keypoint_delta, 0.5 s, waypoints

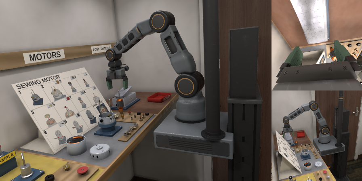R -130 242 1178, 0 100 1, 90 0 -43, 94. Base. Camera 1230, -2 23 97, 99 10 0

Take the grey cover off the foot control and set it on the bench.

R521547544 B500500500
